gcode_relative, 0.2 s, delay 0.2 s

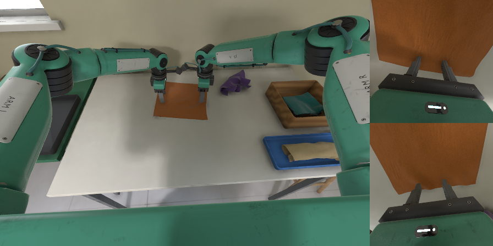R 699 -116 39, -1 1 -100, 99 -13 -1, 55. L 730 82 14, 0 0 -100, -100 7 0, 55. Head -3 53. Camera 130 -4 573, 60 -3 -80, -5 -100 0

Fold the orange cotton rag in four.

T1 G91 G1 X0.3 Y-0.4 Z-12.1
T2 G91 G1 X-0.7 Y-0.2 Z-2.4 A0.0 B-0.5 C-0.2 S54.7
